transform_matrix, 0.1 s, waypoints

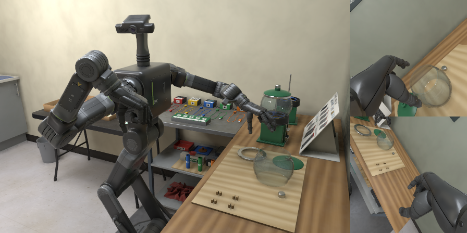R 261 -508 404, 0 0 -100, 88 48 0, 36, tips 15 12 125, 15 81 126, 6 44 74, -10 41 66, -21 39 60. L 551 53 228, 34 -10 -93, -89 28 -36, 96, tips 15 9 124, 24 -102 126, 6 -104 125, -10 -40 66, -21 -39 60. Base. Camera 703 -1170 718, -40 85 -33, 91 42 -2
right matrix: -0.480 0.877 0.000 0.261 0.877 0.480 0.003 -0.508 0.003 0.001 -1.000 0.404; gripper: 0.036; thumb: 0.015 0.012 0.125; index: 0.015 0.081 0.126; middle: 0.006 0.044 0.074; ring: -0.010 0.041 0.066; little: -0.021 0.039 0.060
left matrix: -0.297 -0.891 0.343 0.551 -0.955 0.279 -0.104 0.053 -0.003 -0.359 -0.933 0.228; gripper: 0.096; thumb: 0.015 0.009 0.124; index: 0.024 -0.102 0.126; middle: 0.006 -0.104 0.125; ring: -0.010 -0.040 0.066; little: -0.021 -0.039 0.060
base: 0.000 0.000 0.000

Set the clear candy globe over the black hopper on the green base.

right matrix: -0.475 0.880 0.002 0.261 0.880 0.475 -0.003 -0.508 -0.003 0.000 -1.000 0.404; gripper: 0.037; thumb: 0.016 0.011 0.125
left matrix: -0.295 -0.894 0.338 0.552 -0.955 0.276 -0.105 0.051 0.001 -0.354 -0.935 0.216; gripper: 0.079; thumb: 0.015 -0.004 0.124; index: 0.024 -0.092 0.126; middle: 0.006 -0.094 0.125; ring: -0.010 -0.041 0.066
base: 0.000 -0.001 0.000
